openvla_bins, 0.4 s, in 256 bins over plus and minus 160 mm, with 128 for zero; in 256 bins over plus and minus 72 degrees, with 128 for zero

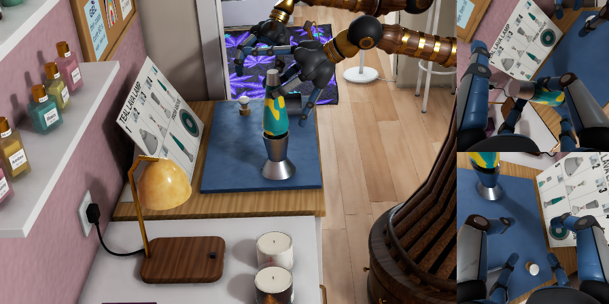R 77 -235 1862, -41 91 3, -61 -30 73, 103, tips 0 -62 179, 61 0 179, 0 61 179, -61 0 179. L 124 -171 1607, -72 41 57, 33 -52 79, 37, tips 0 26 178, 123 0 175, -2 -30 178, -123 0 175. Base. Camera 993, -10 -84 -53

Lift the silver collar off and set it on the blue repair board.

130 134 117 134 157 118 135 128 128 128 128 128 128 128 128 128 128 128 128 153 147 85 128 128 128 29 128 128 128 128 128 128 129 127 128 128 128 128 128 128 128
